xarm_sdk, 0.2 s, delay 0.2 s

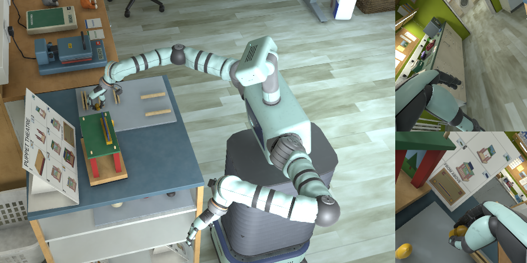R 707 -388 97, 0 -1 -100, 100 1 0, 12, tips 13 27 104, 17 52 105, 3 52 106. L 462 402 204, 0 0 -100, -91 -42 0, 81, tips 13 10 103, 18 -89 104, 3 -90 105. Base. Camera 721 1164 1525, -20 -66 -72, -96 27 3
right.set_servo_cartesian([707.0, -387.9, 97.2, 179.8, 0.3, 90.3])
right.set_gripper_position(130)
right.move_thumb(12.9, 26.7, 104.0)
right.move_index(17.4, 51.6, 105.5)
right.move_middle(3.1, 51.6, 105.5)
left.set_servo_cartesian([461.8, 401.8, 203.6, -180.0, 0.1, -65.1])
left.set_gripper_position(850)
left.move_thumb(12.7, 10.3, 103.3)
left.move_index(17.8, -89.0, 104.3)
left.move_middle(3.4, -89.5, 105.2)
base.move(0.0, 0.0, 0.0)

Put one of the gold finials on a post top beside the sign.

right.set_servo_cartesian([692.6, -319.7, 179.5, 178.0, -0.1, 91.9])
right.set_gripper_position(0)
right.move_thumb(13.6, 36.0, 101.2)
right.move_index(17.0, 46.3, 104.0)
right.move_middle(3.5, 47.8, 104.1)
left.set_servo_cartesian([462.1, 402.0, 203.4, -180.0, 0.1, -65.1])
base.move(-0.2, 0.2, 0.0)
